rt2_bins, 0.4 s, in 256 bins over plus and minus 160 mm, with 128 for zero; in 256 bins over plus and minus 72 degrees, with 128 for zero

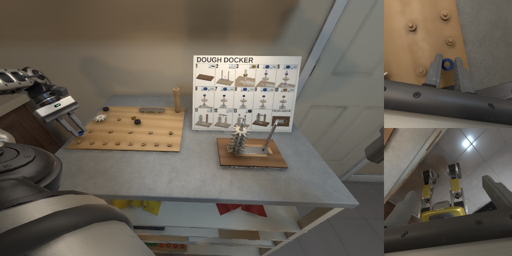R 319 -121 289, 0 0 -100, 0 -100 0, 110. L 200 633 53, 9 -49 -87, -99 -17 0, 20. Base. Head 35 40. Camera 109 49 411, 63 44 -64, 57 -82 0

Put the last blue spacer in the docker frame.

0 128 128 128 128 128 128 0 163 66 148 128 128 128 228 128 128 128 128 128
